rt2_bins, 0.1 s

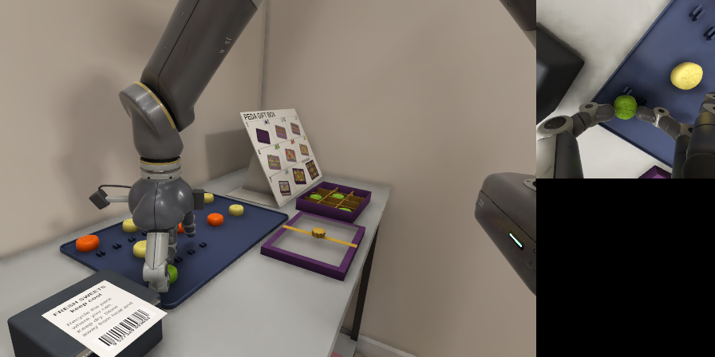R 632 99 842, 2 -3 -100, 48 -88 4, 31, tips 0 -29 158, 30 124 158, 0 26 160, -30 122 160. Base. Camera 328 464 1156, 32 -90 -29, -94 -35 6

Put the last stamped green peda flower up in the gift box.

0 128 128 128 128 128 128 207 128 131 127 128 126 129 128 126 127 128 126 130 128 128 128
